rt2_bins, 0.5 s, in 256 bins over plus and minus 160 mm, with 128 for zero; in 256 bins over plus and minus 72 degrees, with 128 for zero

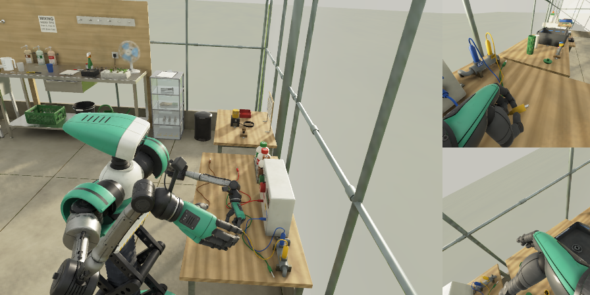R 522 -287 583, 27 78 -57, 89 -43 -17, 96, tips 15 -12 123, 21 106 124, 4 106 125, -13 107 122, -28 104 102. L 424 274 46, -32 -49 -81, -87 50 5, 1, tips 18 -36 105, 19 -58 107, 7 -44 63, -10 -42 57, -22 -41 51. Base. Camera 679 -891 1111, -24 86 -45, 96 29 5

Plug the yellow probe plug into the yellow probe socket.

0 128 128 128 128 128 128 0 128 128 128 128 128 128 128 128 128 128 128 128 128 128 128 153 168 133 127 146 194 255 128 128 128 128 128 128 128 128 128 128 128 128 128 128 128 128 128 128
